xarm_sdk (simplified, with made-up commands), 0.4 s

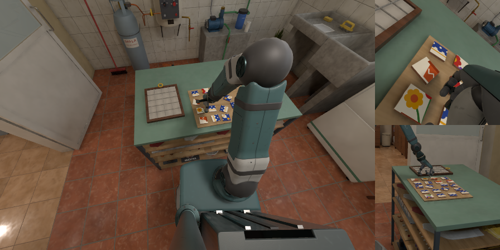R 530 47 47, -16 3 -99, 99 0 -16, 33, tips 16 14 109, 16 80 110, 6 44 75. Base. Camera 6 172 723, 50 -1 -87, -2 -100 0
arm.set_servo_cartesian([530.2, 47.0, 47.1, -171.0, -1.9, 90.0])
arm.set_gripper_position(289)
arm.move_thumb(15.5, 13.9, 109.0)
arm.move_index(15.6, 79.5, 109.6)
arm.move_middle(6.1, 43.6, 74.5)
base.move(0.0, 0.0, 0.0)

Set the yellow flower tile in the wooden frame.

arm.set_servo_cartesian([530.3, 72.2, 29.4, -179.5, 0.2, 96.9])
arm.move_thumb(15.5, 13.9, 108.3)
arm.move_index(15.9, 79.8, 109.4)
arm.move_middle(6.1, 43.6, 75.1)
